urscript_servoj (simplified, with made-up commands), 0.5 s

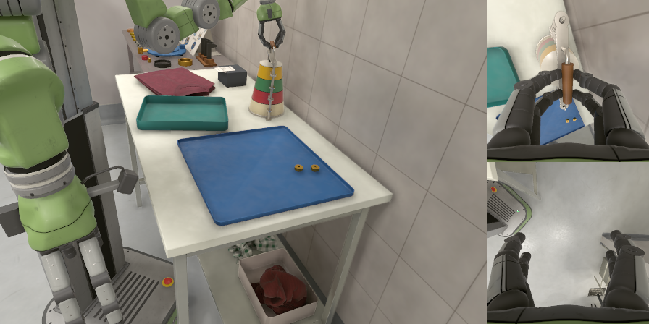R joints 40 -16 90 47 122 153 120, 426 -456 229, 14 1 -99, 74 -66 10, 126, tips 18 -74 147, 18 74 147, -18 74 147, -18 -74 147. L joints 65 17 79 23 137 138 -93, 346 672 283, 21 9 -97, 91 34 23, 12, tips 19 13 146, 18 -15 146, -18 -14 146, -18 14 146. Torso joints 792. Base. Camera 688 -668 602, -26 80 -53, 94 34 6
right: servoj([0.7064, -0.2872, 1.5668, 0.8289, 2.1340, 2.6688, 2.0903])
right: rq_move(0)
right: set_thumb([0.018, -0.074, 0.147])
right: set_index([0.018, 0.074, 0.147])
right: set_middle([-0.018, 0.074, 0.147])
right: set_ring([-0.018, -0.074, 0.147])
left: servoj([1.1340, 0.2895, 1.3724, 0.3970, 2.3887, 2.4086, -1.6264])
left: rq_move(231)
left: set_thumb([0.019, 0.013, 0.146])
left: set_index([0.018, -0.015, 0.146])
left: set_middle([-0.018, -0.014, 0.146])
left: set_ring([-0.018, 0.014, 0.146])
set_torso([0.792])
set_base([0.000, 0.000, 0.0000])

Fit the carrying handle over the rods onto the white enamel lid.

right: servoj([0.7062, -0.2864, 1.5662, 0.8284, 2.1340, 2.6686, 2.0906])
left: servoj([1.1339, 0.2909, 1.3725, 0.3947, 2.3884, 2.4106, -1.6277])
left: rq_move(219)
left: set_thumb([0.019, 0.017, 0.147])
left: set_index([0.018, -0.018, 0.147])
left: set_middle([-0.018, -0.017, 0.147])
left: set_ring([-0.018, 0.017, 0.147])
set_base([0.000, 0.000, -0.0001])
